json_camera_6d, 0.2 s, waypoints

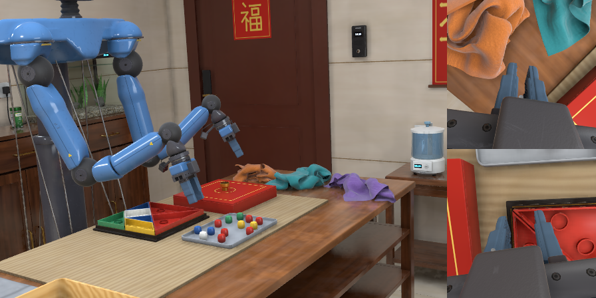R -90 158 1907, 37 93 1, -46 19 -87, 34. L 62 16 2352, 49 86 16, -2 20 -98, 13. Base. Camera 1386, -6 -98 -18
{"right": {"position": [-0.090, 0.158, 1.907], "rotation": [0.807, -0.318, -0.497, -0.460, 0.189, -0.868], "gripper": 0.034}, "left": {"position": [0.062, 0.016, 2.352], "rotation": [0.871, -0.478, -0.113, -0.019, 0.197, -0.980], "gripper": 0.013}, "base": [0.000, 0.000, 0.000]}

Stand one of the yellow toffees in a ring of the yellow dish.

{"right": {"position": [-0.050, 0.162, 1.870], "rotation": [0.812, -0.387, -0.437, -0.393, 0.191, -0.899], "gripper": 0.034}, "left": {"position": [0.061, 0.015, 2.352], "rotation": [0.871, -0.478, -0.113, -0.018, 0.197, -0.980], "gripper": 0.013}, "base": [0.000, 0.000, 0.001]}
